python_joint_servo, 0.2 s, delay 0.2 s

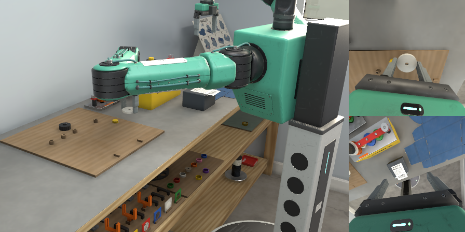R joints 121 34 -93 107 -61 97 -106, 490 -111 1184, 0 0 -100, 0 -100 0, 110. L joints 88 69 -91 120 88 -87 -36, 484 340 934, -1 -1 -100, -100 -5 1, 55. Torso joints 607. Base. Camera -630 1278 1496, 63 -68 -38, -72 -69 3
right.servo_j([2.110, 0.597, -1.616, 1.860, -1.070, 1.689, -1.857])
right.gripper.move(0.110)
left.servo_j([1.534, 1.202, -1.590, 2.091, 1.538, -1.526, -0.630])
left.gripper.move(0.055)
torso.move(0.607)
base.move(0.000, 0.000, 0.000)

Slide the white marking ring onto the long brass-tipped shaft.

right.servo_j([2.106, 0.599, -1.618, 1.869, -1.074, 1.683, -1.853])
left.servo_j([1.553, 0.973, -1.566, 1.766, 1.561, -1.553, -0.645])
left.gripper.move(0.045)
torso.move(0.610)
